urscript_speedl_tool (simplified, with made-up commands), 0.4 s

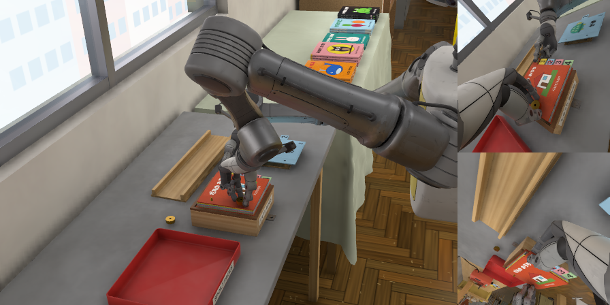R -52 747 1299, -33 4 -94, 2 100 4, 0, tips 18 46 133, 18 58 135, 7 49 68, -11 47 60. L -7 728 1123, 0 100 0, 56 0 -83, 20, tips 15 -31 134, 25 -67 134, 7 -67 135, -11 -43 71. Base. Camera 816, -3 47 88, 100 5 0

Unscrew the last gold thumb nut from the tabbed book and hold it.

right: speedl(in_tool([0.000, 0.000, 0.000, 0.00, 0.00, 0.00]), a=5)
right: rq_move(255)
right: set_thumb([0.000, 0.000, 0.000])
right: set_index([0.000, 0.000, 0.000])
right: set_middle([0.000, 0.000, 0.000])
right: set_ring([0.000, 0.000, 0.000])
left: speedl(in_tool([-0.001, -0.001, 0.001, -0.01, -0.01, -0.73]), a=5)
left: rq_move(250)
left: set_thumb([0.002, -0.016, -0.005])
left: set_index([-0.001, 0.008, -0.001])
left: set_middle([0.000, 0.009, -0.003])
left: set_ring([0.000, 0.000, -0.009])
set_base([0.000, 0.000, 0.000])
